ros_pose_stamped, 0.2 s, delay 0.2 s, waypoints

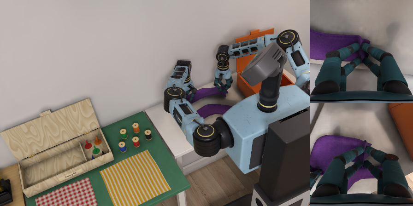R 530 -124 860, -1 0 -100, -71 -70 1, 0, tips 19 -2 131, 19 14 131, -19 11 132, -19 -5 131. L 594 63 817, 0 0 -100, -18 98 0, 2, tips 18 7 131, 19 -11 131, -19 -8 131, -19 11 131. Base. Camera -580 602 2042, 69 -21 -69, -40 -91 -12
right_pose: {position: {x: 0.5302, y: -0.1243, z: 0.8605}, orientation: {x: 0.923, y: -0.385, z: -0.004, w: 0.001}}
right_gripper: {position: 0.0000}
right_thumb: {thumb_x: 0.0187, thumb_y: -0.0017, thumb_z: 0.1310}
right_index: {index_x: 0.0186, index_y: 0.0138, index_z: 0.1313}
right_middle: {middle_x: -0.0186, middle_y: 0.0115, middle_z: 0.1316}
right_ring: {ring_x: -0.0186, ring_y: -0.0048, ring_z: 0.1313}
left_pose: {position: {x: 0.5944, y: 0.0634, z: 0.8166}, orientation: {x: 0.088, y: -0.996, z: 0.002, w: 0.000}}
left_gripper: {position: 0.0020}
left_thumb: {thumb_x: 0.0185, thumb_y: 0.0072, thumb_z: 0.1313}
left_index: {index_x: 0.0186, index_y: -0.0110, index_z: 0.1310}
left_middle: {middle_x: -0.0186, middle_y: -0.0079, middle_z: 0.1313}
left_ring: {ring_x: -0.0186, ring_y: 0.0106, ring_z: 0.1309}
base: {forward: 0.0000, left: 0.0000, turn_left: 0.000}

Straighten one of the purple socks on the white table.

right_pose: {position: {x: 0.5306, y: -0.1242, z: 0.8603}, orientation: {x: 0.923, y: -0.385, z: 0.000, w: -0.001}}
right_gripper: {position: 0.0004}
right_thumb: {thumb_x: 0.0187, thumb_y: 0.0289, thumb_z: 0.1073}
right_index: {index_x: 0.0186, index_y: -0.0313, index_z: 0.0956}
right_middle: {middle_x: -0.0186, middle_y: -0.0331, middle_z: 0.0947}
right_ring: {ring_x: -0.0186, ring_y: 0.0370, ring_z: 0.0925}
left_pose: {position: {x: 0.5943, y: 0.0599, z: 0.8176}, orientation: {x: 0.092, y: -0.996, z: -0.002, w: 0.000}}
left_gripper: {position: 0.0005}
left_thumb: {thumb_x: 0.0185, thumb_y: 0.0030, thumb_z: 0.1312}
left_index: {index_x: 0.0186, index_y: -0.0055, index_z: 0.1309}
left_middle: {middle_x: -0.0186, middle_y: -0.0007, middle_z: 0.1312}
left_ring: {ring_x: -0.0186, ring_y: 0.0052, ring_z: 0.1308}
base: {forward: -0.0002, left: 0.0000, turn_left: 0.000}
